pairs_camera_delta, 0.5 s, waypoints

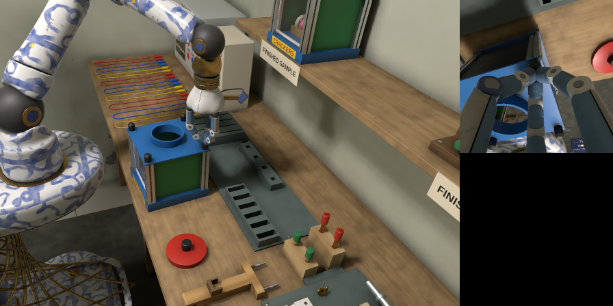R -64 -39 978, -7 81 59, -36 53 -77, 0, tips 0 -8 147, 7 3 147, -6 2 147. Base. Camera 737, 7 -81 -59

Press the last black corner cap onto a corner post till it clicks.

position x=+2 y=-4 z=-1 rotation rx=+0.0 ry=-0.3 rz=+0.3 grip=+9 thumb thumb_x=+0 thumb_y=-10 thumb_z=-1 index index_x=+7 index_y=+5 index_z=-1 middle middle_x=-7 middle_y=+5 middle_z=-1 | base forward=+0 left=+0 turn_left=+0.0
